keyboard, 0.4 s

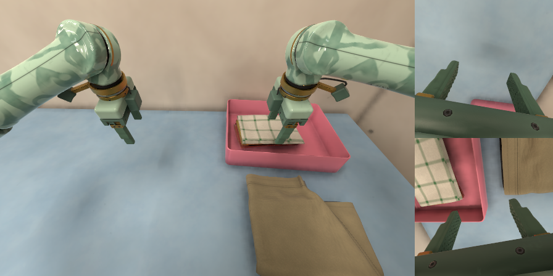R 185 307 348, 1 99 17, 1 17 -99, 73. L -198 306 347, 0 99 17, -1 -17 99, 73. Base. Head 0 45. Camera 546, 0 71 71, 100 0 0

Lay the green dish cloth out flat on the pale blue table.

B -7 92 0.6
